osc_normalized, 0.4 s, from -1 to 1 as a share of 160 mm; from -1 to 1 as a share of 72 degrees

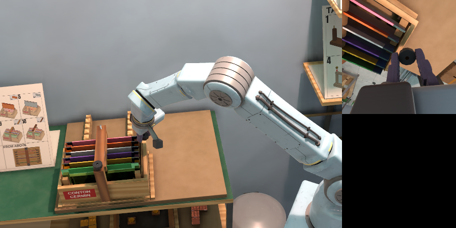R 682 7 186, 24 -8 -97, -30 -95 1, 28. Base. Camera 40 873 1218, 39 -64 -66, -88 -46 -7

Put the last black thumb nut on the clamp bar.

[0.500, 0.087, 0.153, 0.001, -0.002, 0.146, 0.97, 0.000, 0.000, 0.000]
